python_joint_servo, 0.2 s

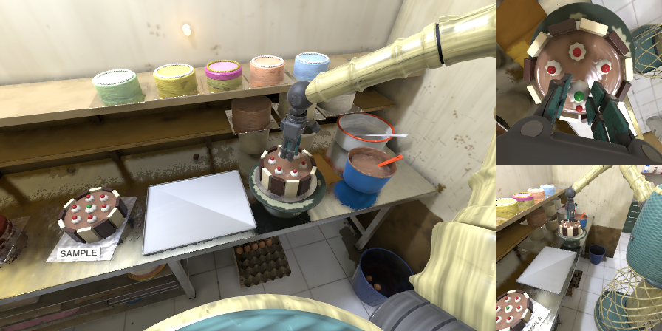R joints 141 47 19 111 116 54 -6, 681 -384 1109, 2 3 -100, -65 76 1, 36. Torso joints 788. Base. Camera 128 -28 1641, 69 -23 -69, -32 -95 0
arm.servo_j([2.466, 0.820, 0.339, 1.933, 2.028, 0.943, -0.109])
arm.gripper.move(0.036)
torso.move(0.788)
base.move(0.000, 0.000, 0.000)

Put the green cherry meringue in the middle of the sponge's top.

arm.servo_j([2.467, 0.814, 0.334, 1.932, 2.021, 0.941, -0.096])
arm.gripper.move(0.033)
